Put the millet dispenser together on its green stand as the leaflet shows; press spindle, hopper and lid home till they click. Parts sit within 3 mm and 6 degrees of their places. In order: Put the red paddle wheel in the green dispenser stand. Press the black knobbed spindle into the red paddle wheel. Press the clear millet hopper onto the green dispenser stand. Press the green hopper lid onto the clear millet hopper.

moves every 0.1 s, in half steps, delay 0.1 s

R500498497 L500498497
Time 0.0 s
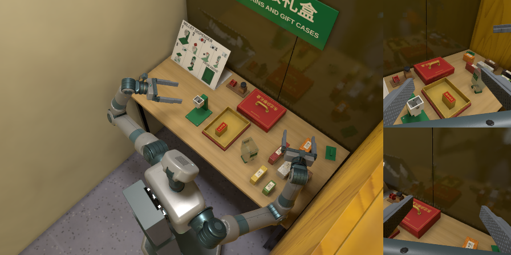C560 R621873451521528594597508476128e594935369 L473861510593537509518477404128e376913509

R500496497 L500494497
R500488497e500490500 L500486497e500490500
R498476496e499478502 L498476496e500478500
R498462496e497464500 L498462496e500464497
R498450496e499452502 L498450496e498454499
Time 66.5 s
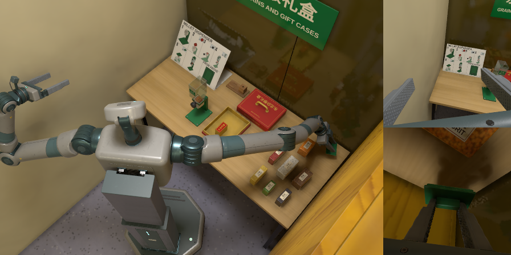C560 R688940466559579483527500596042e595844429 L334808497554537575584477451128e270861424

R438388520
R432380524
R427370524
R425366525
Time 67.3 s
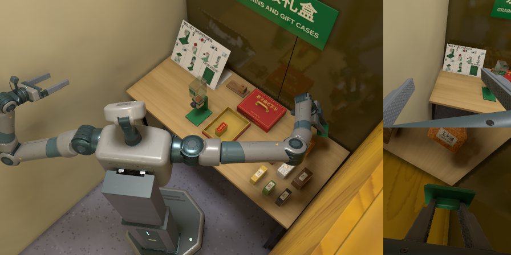C560 R665898475560579486525499597042e598828407 L334808497554537575584477451128e270860424

R409376538497452500500
R398384545499440502500
R387398548499434502500
R376412555500430500500e495504459 Le500498500
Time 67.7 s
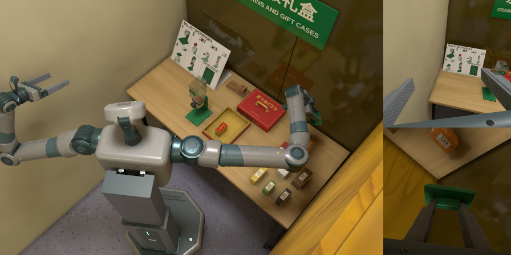C560 R649878482562579503496500600042e598826397 L334808497554537575584477451128e270860424

R365430558500430500500
R358444560499428502500
R352464562499428502500
R347476564499428502500
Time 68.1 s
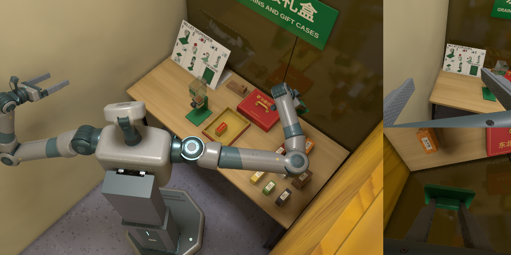C560 R627866492556578527456500590042e597827391 L333808497554537575584477451128e270860424

R343488563500428503500
R342494562500428503500
R340498560500428503500
R339500559499428502500
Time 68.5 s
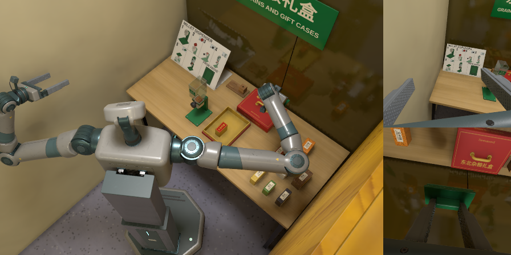C560 R601863503540579547424500565042e597826391 L333808497554537575584477451128e270860424

R336500559499428502500
R336500559499428502500
R337500558500428503500
R337500555500428503500
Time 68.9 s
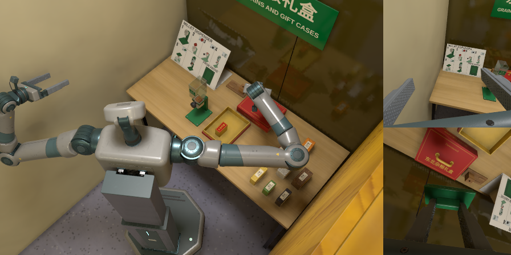C560 R574863514518579559404501529042e598825398 L333808497554537575584477451128e270860424

R337500552500426503500e500486579 Le500498500
R337498552502428501500
R338496551502428501500
R336498549500428500500
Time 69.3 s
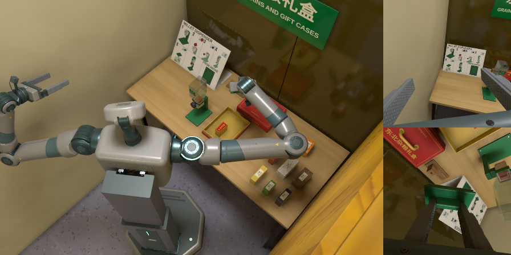C560 R546864523492579561401500487042e598823410 L333808497554537575584477451128e270860424

R338500548499428502500
R339498546500430500500
R343498544502436501500e466482629
R350498543502444501500
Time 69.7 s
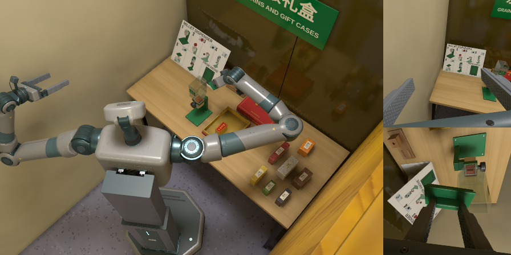C560 R519864532468580552415500447042e596820430 L333808497554537575584477451128e270860424

R372504535502460501500
R401510526502474501500
R435516518
R460518510502494501500
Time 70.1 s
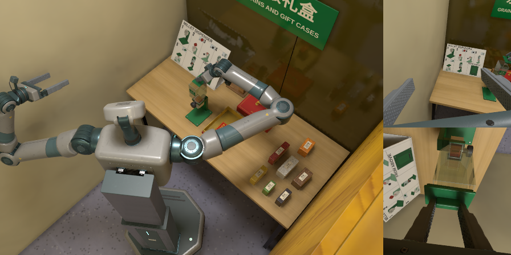C560 R498865539457579543429500429042e589818450 L333808497554537575584477451128e270860424

R480514504
hold
R498500499
hold
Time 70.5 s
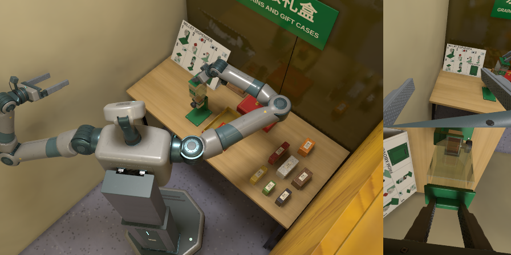C560 R494867540456579543431500428042e587819455 L333808497554537575584477451128e270860424

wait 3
R503498497
hold
hold
R503498497
R504498498
R504500498
R503504497
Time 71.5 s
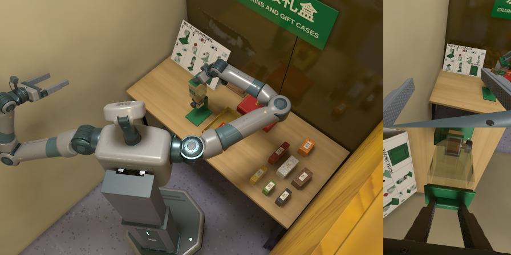C560 R494867540456579543431500428042e587820455 L333808497554537575584477451128e270860424

R503508497
R501512496
R501512498
R500514497
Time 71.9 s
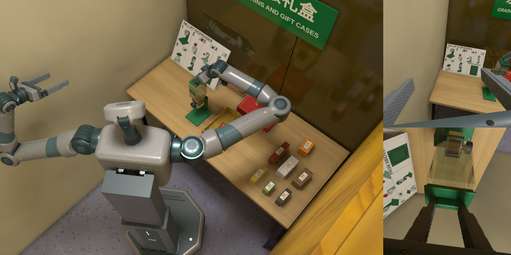C560 R494869540456579543431500428042e587820455 L333808497554537575584477451128e270860424

R500514497
R500514497
hold
R503504497
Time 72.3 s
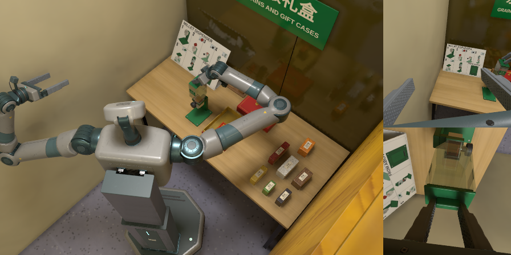C560 R494872540456579543431500428042e587821455 L333808497554537575584477451128e270860424

hold
hold
R501508498
R500514497
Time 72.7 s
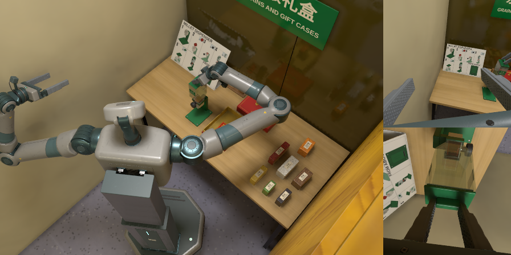C560 R494872540456579543430500428042e588822455 L333808497554537575584477451128e270860424

R500518500e499502504
R500520500
R500526500
R500530500
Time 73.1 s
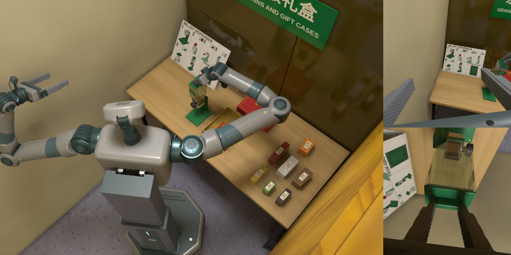C560 R494873540456578544430501428042e588822455 L333808496554537575584477450128e271860423

R500530500
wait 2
R500518500498500499500
R501508498500500500500
R501500498
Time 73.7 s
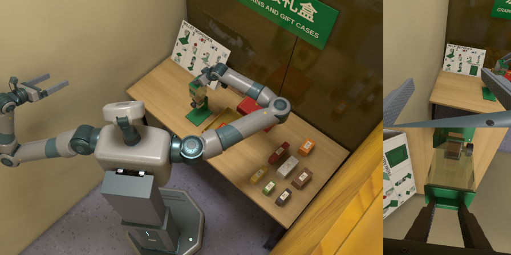C560 R494873540455578544431500428042e588822455 L333808496554537575584477450128e271861423

R501494498
hold
hold
hold
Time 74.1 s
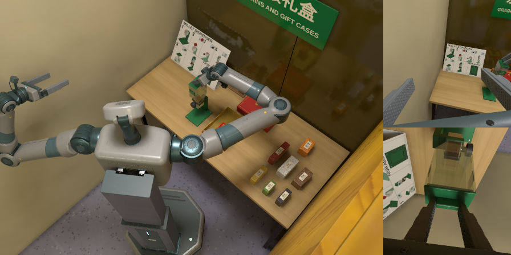C560 R494873540455578543431500428042e588822454 L333808497554537575584477451128e271860423

hold
R500498497
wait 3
R501498496500500500522
hold
hold
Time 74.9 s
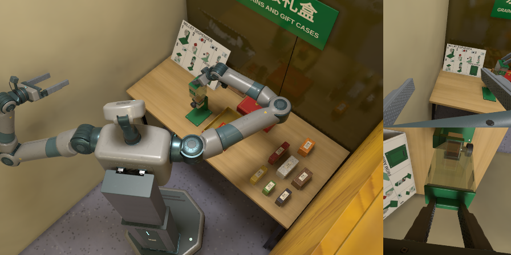C560 R494873540455578543431500428048e588822454 L333808497554537575584477451128e271860423

hold
R501500498
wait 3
R517488483
R534478466502500501497
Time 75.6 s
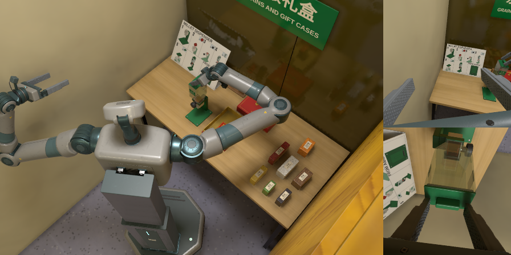C560 R494873540455578543431500428064e588822454 L333808497554537575584477451128e271860423

R553468451
R561464442
R565456437
R565452437
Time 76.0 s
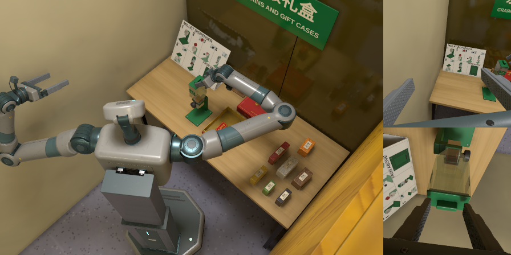C560 R501869533455578544430500428061e592821444 L333808497554537575584477450128e271861423

R554454446
R542462457
R525476474
hold
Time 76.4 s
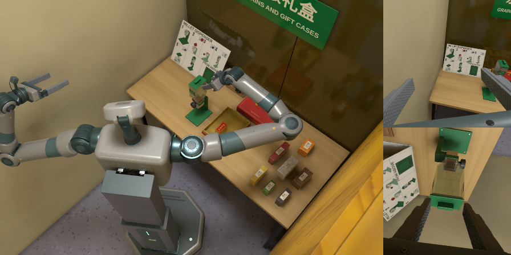C560 R511861524455578544430500428061e596820430 L333808497554537575584477451128e271860423

hold
hold
hold
hold
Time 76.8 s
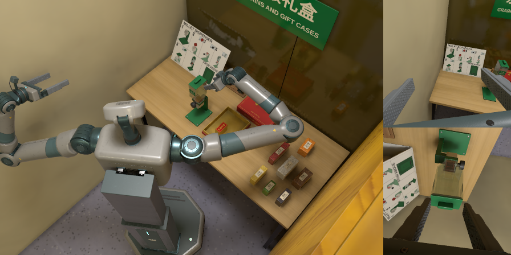C560 R512860523455578544431500428061e596820429 L333808497554537575584477451128e271860423

hold
hold
hold
hold
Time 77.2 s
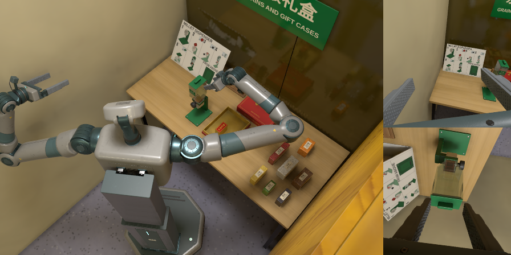C560 R512860523455578544431500428061e596820429 L333808497554537575584477451128e271860423

hold
hold
hold
hold
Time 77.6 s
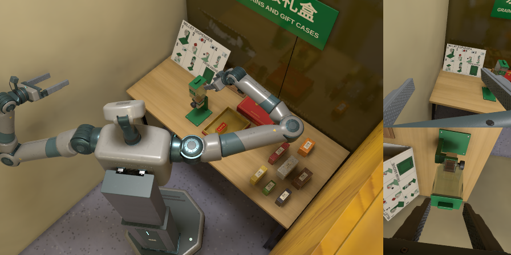C560 R512860523455578544431500428061e596820429 L333808497554537575584477451128e271860423

done
